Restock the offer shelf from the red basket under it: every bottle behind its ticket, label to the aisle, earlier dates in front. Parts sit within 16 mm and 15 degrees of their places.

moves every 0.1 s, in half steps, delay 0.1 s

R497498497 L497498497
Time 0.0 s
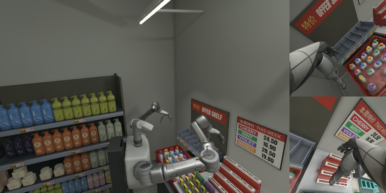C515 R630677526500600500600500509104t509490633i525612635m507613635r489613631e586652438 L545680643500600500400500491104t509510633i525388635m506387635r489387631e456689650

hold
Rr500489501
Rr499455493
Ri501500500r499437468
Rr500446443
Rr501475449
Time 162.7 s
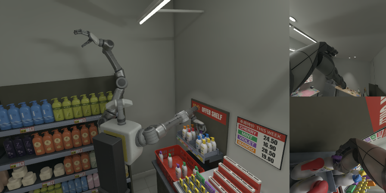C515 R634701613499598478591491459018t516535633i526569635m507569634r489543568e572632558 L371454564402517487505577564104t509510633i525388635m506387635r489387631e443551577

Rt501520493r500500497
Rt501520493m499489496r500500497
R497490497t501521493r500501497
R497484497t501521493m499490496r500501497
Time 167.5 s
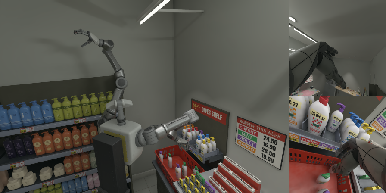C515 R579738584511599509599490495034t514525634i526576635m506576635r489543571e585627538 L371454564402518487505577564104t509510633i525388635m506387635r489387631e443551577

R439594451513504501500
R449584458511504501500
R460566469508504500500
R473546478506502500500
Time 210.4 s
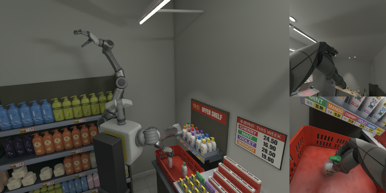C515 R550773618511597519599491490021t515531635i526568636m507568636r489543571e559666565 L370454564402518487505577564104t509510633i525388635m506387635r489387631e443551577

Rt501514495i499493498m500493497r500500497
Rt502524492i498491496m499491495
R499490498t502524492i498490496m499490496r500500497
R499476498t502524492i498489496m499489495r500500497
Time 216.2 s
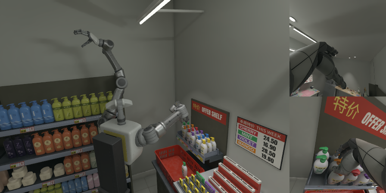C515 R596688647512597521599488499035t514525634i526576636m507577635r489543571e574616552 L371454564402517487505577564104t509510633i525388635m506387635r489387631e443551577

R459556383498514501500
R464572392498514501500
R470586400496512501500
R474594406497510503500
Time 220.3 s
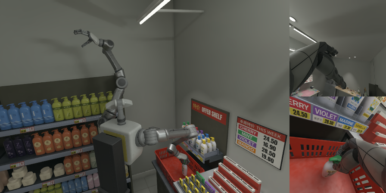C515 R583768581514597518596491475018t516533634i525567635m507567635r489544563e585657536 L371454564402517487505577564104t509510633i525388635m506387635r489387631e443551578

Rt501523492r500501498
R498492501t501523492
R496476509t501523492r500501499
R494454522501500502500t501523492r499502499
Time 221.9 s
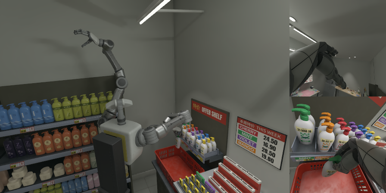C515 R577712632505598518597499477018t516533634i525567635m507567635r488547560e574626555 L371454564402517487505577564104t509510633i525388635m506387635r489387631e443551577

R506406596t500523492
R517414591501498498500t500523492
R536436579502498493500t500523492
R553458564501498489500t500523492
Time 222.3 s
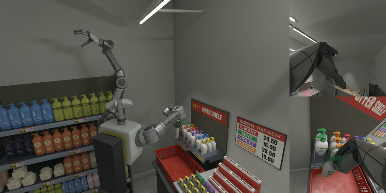C515 R579694652504598517598500478018t516533634i525567635m507567635r488547560e562623566 L371454564402517487505577564104t509510633i525388635m506387635r489387631e443551577

R562484545501500487500t500522492
R558504530503500487500t499522492
R539528512501500489500t499522492
R517540502t499522492
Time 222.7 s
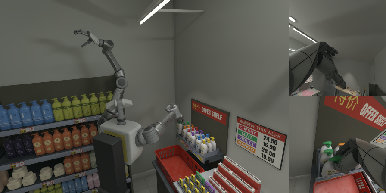C515 R591692661511598517597493479018t516533634i525567635m507567635r488547560e555628572 L371454564402517487505577564104t509510633i525388635m506387635r489387631e443551577

R501540498t499522492
R496530495t499522492
R494520493t499522492
R494510493t499522492
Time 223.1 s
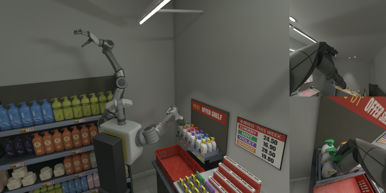C515 R592700661513598517597491479018t516533634i525567635m507567635r488547560e555632573 L371454564402517487505577564104t509510633i525388635m506387635r489387631e443550577

R496504495t499522493
Rt499522493
Rt499522492
Rt499522492
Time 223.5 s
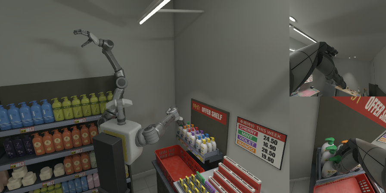C515 R591701661513598517597491479018t516533634i525567635m507567635r488547560e555632573 L370454564402518487505577564104t509510633i525388635m506387635r489387631e443551577

Rt499517495i499491497m500492497
Rt499506499i500497499m500497499
Rt500499500i500501500m500501500
hold
R499498496t500499500i499501500m500501500
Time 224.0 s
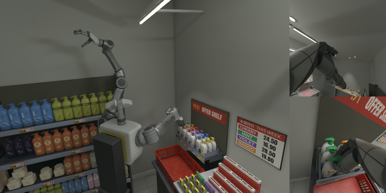C515 R591701661513598517597491479021t515531634i526569635m507568635r488547560e555632573 L371454564402518487505577564104t509510633i525388635m506387635r489387631e443551577

Ri500501500m500501500
Rt500498500i500503500m500503500
R497496497t499494500i500507500m500507500r500498503
R498490499t499493499i500506500r500499505
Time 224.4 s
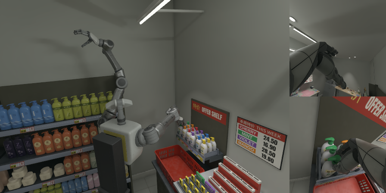C515 R591701661513598517597491479027t515528634i526572636m507572635r488547561e555632573 L371454564402517487505577564104t509510633i525388635m506387635r489387631e443551577

R499474498t499496500r501499506
R501458498t500499500r501499506
R503438497r500499505
R500426494501502502500t500501500r500498504
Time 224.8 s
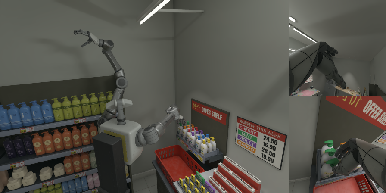C515 R592694661513598517597491479035t514524634i526576636m507576635r489545568e555628572 L371454564402517487505577564104t509510633i525388635m506387635r489387631e443551577

R484436480497508505500r500499503
R467452463494514510500
R444468441491522519500
R427476425489526526500
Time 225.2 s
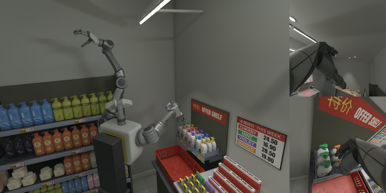C515 R586683655507599514595497470035t514525634i526576636m507576635r489544571e558620569 L371454564402517487505577564104t509510633i525388635m506387635r489387631e443551577

R426482421489528526500
R435486429492526523500
R447492444493520521500
R459496457494514516500
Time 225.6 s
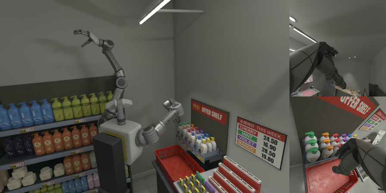C515 R572680640493599509588510454035t514525634i526576636m507576635r489544571e564617563 L371454564402517487505577564104t509510633i525388635m506387635r489387631e443551577

R474496472494508510500
R483498484498504507500
R492498492
R496500495499502502500
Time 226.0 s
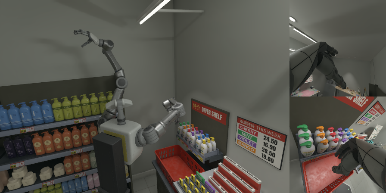C515 R568680637488599508585514450035t514525634i526576636m507576635r489544571e566617561 L371454564402517487505577564104t509510633i525388635m506387635r489387631e443551578

hold
hold
hold
hold
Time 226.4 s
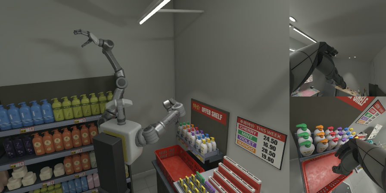C515 R568680637488599507585514449035t514525634i526576636m507576635r489544571e566617561 L371454564402517487505577564104t509510633i525388635m506387635r489387631e443551577

hold
hold
hold
hold
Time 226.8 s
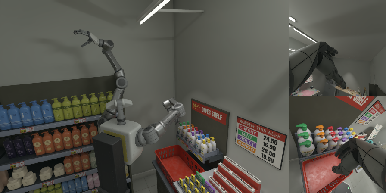C515 R568680637488599507585514449035t514525634i526576636m507576635r489544571e566617561 L371454564402517487505577564104t509510633i525388635m506387635r489387631e443551577

hold
hold
hold
hold
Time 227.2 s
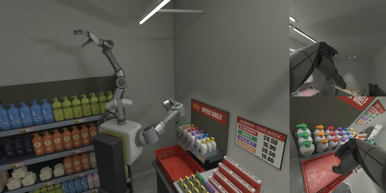C515 R568680637488599507585514449035t514525634i526576636m507576635r489544571e566617561 L371454564402517487505577564104t509510633i525388635m506387635r489387631e443551577

done
